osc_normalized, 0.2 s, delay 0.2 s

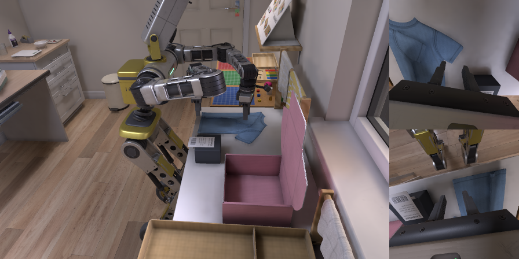R 229 -20 131, 0 0 -100, -4 100 0, 40. L 457 -62 142, 1 0 -100, -18 -98 0, 40. Base. Camera 442 -1194 810, -17 82 -55, 99 16 -6

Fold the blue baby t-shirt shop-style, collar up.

[0.014, 0.022, -0.073, 0.000, 0.000, 0.000, 0.34, -0.005, 0.001, -0.084, 0.001, 0.004, -0.076, 0.34, 0.000, 0.000, 0.000]
